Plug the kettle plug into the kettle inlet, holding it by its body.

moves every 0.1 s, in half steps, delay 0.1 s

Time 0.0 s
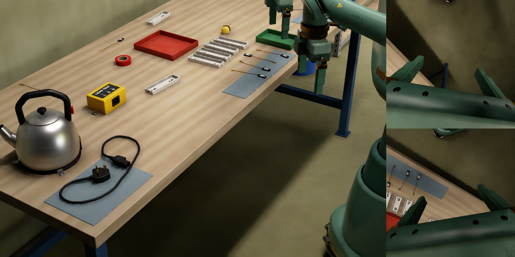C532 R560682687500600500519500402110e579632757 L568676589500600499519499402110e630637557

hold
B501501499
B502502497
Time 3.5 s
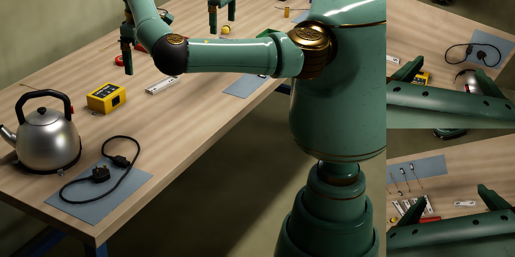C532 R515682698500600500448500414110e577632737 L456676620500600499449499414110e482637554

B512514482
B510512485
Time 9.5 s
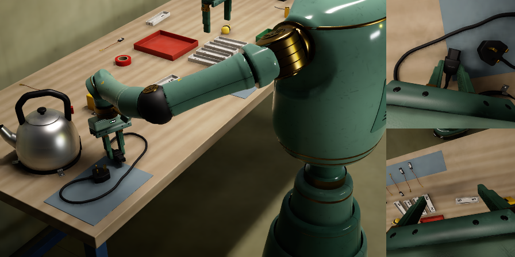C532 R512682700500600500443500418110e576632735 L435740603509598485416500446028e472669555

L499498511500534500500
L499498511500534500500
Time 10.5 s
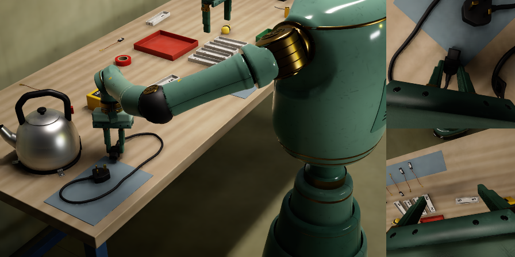C532 R512682700500600500443500418110e576632735 L433741609499598483401500511028e472672559

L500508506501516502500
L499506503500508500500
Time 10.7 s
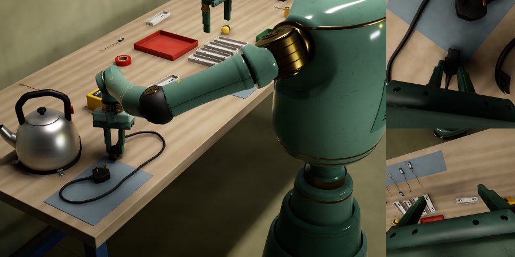C532 R512682700500600500443500418110e576632735 L433742610497598483402500520028e472673560

hold
hold
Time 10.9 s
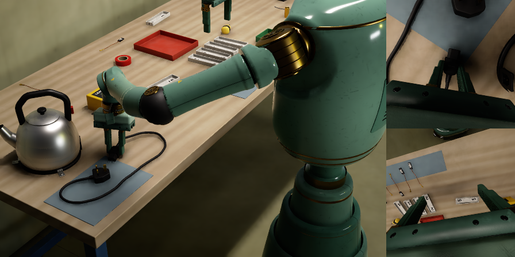C532 R512682700500600500443500418110e576632735 L433743611496598483403500523028e472673560

L502500499500500500520
hold
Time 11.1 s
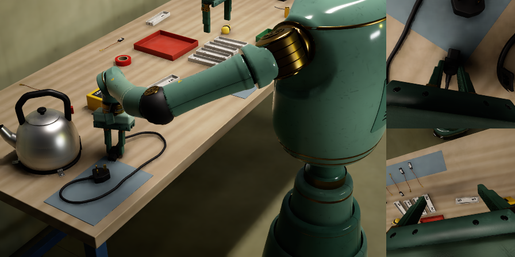C532 R512682700500600500443500418110e576632735 L433743611496598483403500523028e472673560

hold
hold
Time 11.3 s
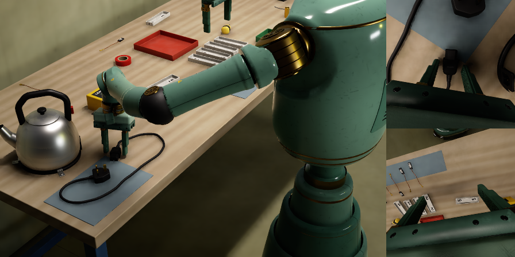C532 R512682700500600500443500418110e576632735 L433743611496598483403500524048e472673560

hold
L500498500498500501500
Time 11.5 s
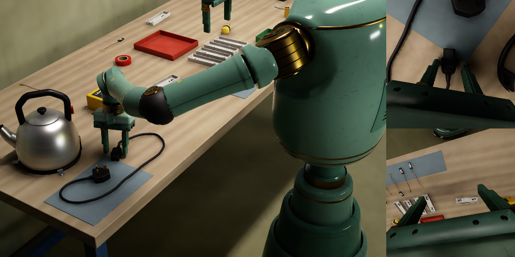C532 R512682700500600500443500418110e576632735 L433743611496598483403500524048e472673560

L500496500492498502500
L502496499485496505500
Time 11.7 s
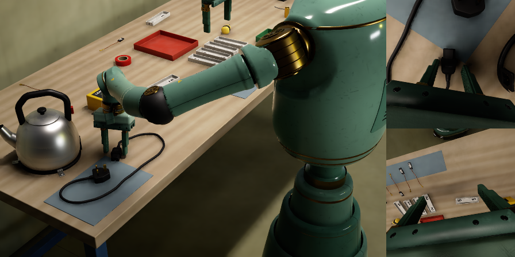C532 R512682700500600500443500418110e576632735 L433743611496598481403500523048e472673560

L502496499478494505500
L500496500472492504500
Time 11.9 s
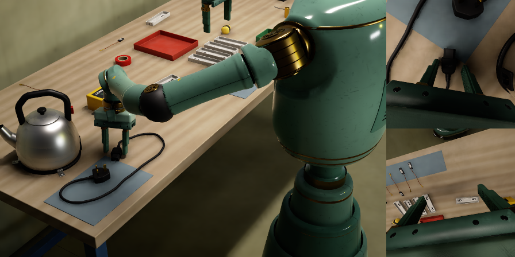C532 R512682700500600500443500418110e576632735 L433743611494597475402500522048e472673563

L501496502466492506500
L503498501464494507500
